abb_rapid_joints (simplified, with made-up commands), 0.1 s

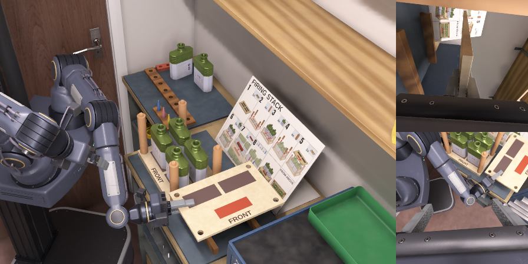R joints -9 -3 -33 81 12 100 -102, 350 -341 439, 10 54 -84, 98 -18 0, 110. L joints -49 100 3 47 67 -89 39, 590 -188 139, 92 39 3, -3 -1 100, 10. Torso joints 566. Base. Camera 789 -1114 1300, -14 73 -67, 98 20 1
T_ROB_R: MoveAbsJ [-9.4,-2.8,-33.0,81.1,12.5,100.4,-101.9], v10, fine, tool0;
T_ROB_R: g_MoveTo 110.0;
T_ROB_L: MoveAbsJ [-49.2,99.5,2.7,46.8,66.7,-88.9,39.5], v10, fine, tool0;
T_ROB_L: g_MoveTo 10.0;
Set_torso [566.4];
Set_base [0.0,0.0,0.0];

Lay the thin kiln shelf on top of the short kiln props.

T_ROB_R: MoveAbsJ [-9.4,-2.9,-33.0,81.2,12.4,100.3,-101.9], v10, fine, tool0;
T_ROB_L: MoveAbsJ [-50.0,95.9,2.2,49.5,66.0,-90.5,38.5], v300, fine, tool0;
T_ROB_L: g_MoveTo 0.0;
